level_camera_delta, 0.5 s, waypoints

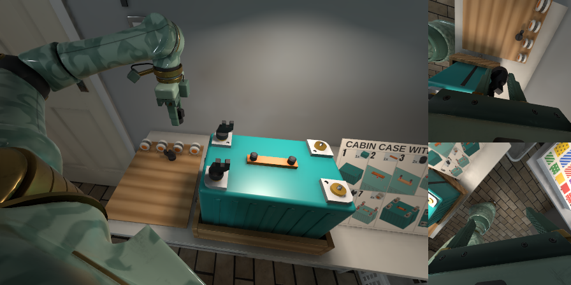R 515 124 -56, 0 100 0, 79 0 -62, 110. L -111 313 420, 0 100 0, 9 0 100, 34. Base. Head 38 45. Camera 625, 0 71 71, 100 0 0

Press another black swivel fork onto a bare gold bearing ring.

R500500500500500500500 L657432467499463500490 B500500500
